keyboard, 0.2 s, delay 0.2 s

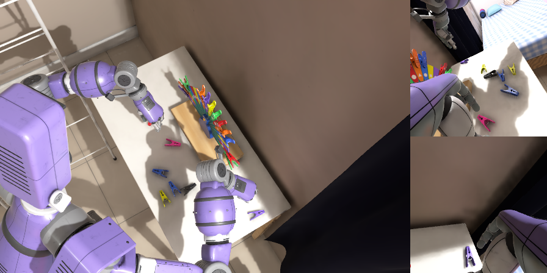R 153 1307 340, 1 100 5, 96 0 -28, 28, tips 15 17 124, 15 77 126, 6 43 74, -10 40 66. L -158 1326 585, -3 100 -3, -76 0 65, 28, tips 15 -17 124, 15 -76 125, 6 -44 74, -10 -40 66. Base. Camera 1462, 2 93 38, 100 -3 0

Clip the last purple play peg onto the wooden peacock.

R> d6 f21 s13 i5 e11 l3 x1 L> d8 f13 s32 i2 e12 l3 x1
